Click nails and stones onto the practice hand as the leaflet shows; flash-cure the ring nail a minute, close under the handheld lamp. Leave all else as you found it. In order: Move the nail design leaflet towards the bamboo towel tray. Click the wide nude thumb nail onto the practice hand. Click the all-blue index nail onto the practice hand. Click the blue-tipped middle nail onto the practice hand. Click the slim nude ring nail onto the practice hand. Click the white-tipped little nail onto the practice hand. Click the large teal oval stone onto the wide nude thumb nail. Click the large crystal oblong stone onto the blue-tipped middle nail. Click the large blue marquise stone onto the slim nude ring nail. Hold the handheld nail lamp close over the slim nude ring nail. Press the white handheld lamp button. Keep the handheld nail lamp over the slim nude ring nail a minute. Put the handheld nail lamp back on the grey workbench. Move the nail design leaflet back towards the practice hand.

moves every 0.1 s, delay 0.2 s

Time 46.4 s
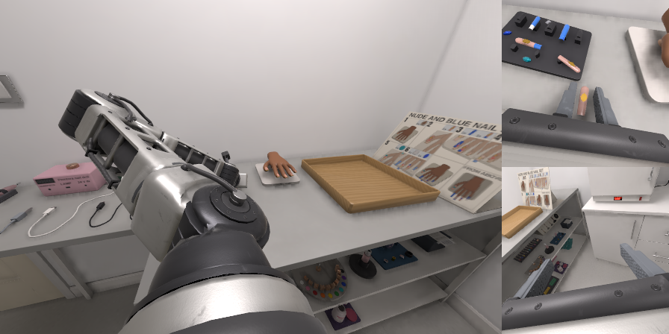C527 R600540175564542564571500430110e529572110 L482596399502564577600500497029e433516327 E578527

hold
hold
L500500500500500500494
hold
L500500500500500500494
hold
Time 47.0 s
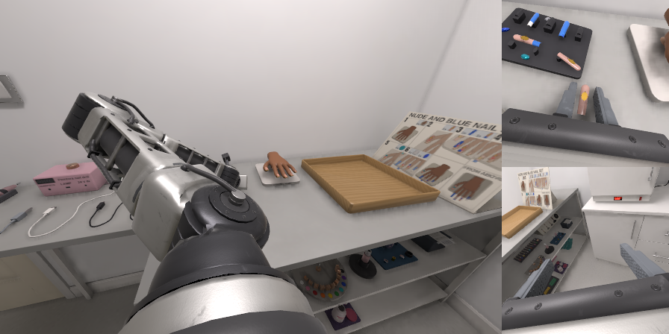C527 R600540175564542564571500430110e529572110 L482597399502564577600500497022e433517327 E578527

L500500500500500500494
hold
L500500500500500500496
hold
L500500500500500500496
L500500500500500500504
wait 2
L500488500500500500490
L501475500
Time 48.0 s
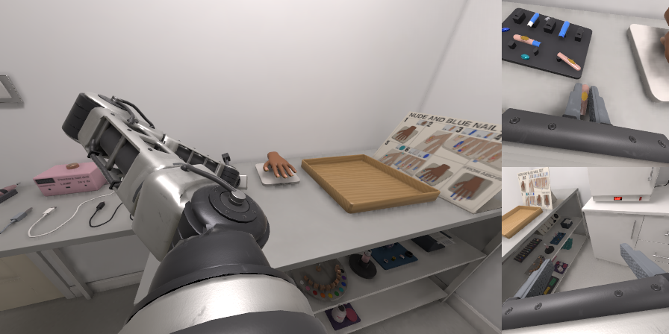C527 R600540175564542564571500430110e529572110 L483597399502564577600500497013e433517327 E578527

L509470501500499500500e506479496
L519472504500497500500
L533475507500495500500
L543477509500493500500
L547481510500492500500
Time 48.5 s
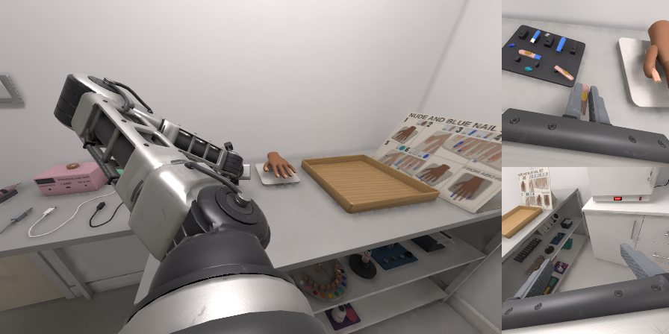C527 R600540175564542564571500430110e529572110 L488584400499564577600500501013e438509329 E578527

L547485509501492500500
L545496508501492500500
L540506508500493500500
L524507505
hold
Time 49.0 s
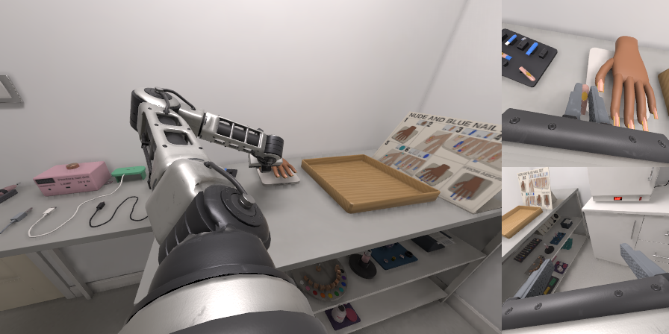C527 R600540175564542564571500430110e529572110 L513577404488564576599500515013e456519347 E578527

L500499500
hold
L500500502
L498500508
L497501514500501500500
